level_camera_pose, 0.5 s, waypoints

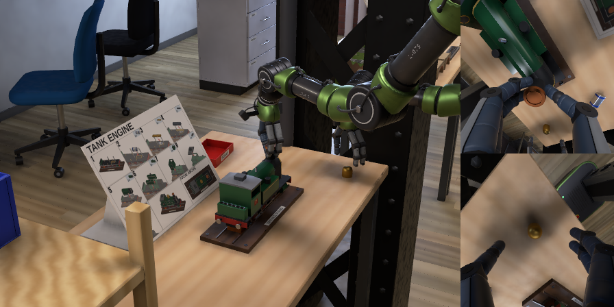R 342 837 1769, 6 99 -12, 39 -13 -91, 104, tips 0 -61 145, 12 59 147, -12 59 147. L 97 750 1624, 5 99 -13, -34 14 93, 18, tips 0 19 145, 12 -15 146, -12 -18 146. Base. Camera 1756, -1 42 91, 100 2 0
R586709692506599488539487409104t500500500i500500500m500500500 L524687656505599487466514593018t500500500i500500500m500500500 B500500500

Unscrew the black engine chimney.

R586709692505599488540487409104 L525687656490599490570514571032t500507500i500492500m500494500
